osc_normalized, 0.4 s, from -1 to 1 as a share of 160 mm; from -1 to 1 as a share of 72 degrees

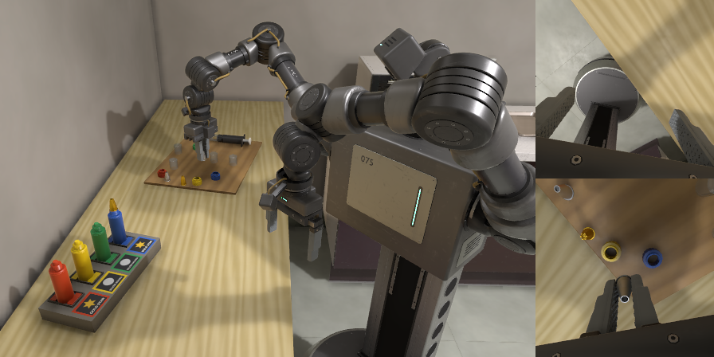R 215 -651 117, -1 0 -100, -97 -26 1, 17. L 384 -45 214, 0 0 -100, 0 -100 0, 110. Base. Camera 868 440 742, -57 -66 -49, -76 65 1

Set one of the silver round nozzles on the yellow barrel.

[0.571, 0.040, 0.156, -0.002, -0.005, 0.027, 1.00, 0.000, 0.000, 0.000, 0.000, 0.000, 0.000, -1.00, 0.000, 0.000, 0.000]
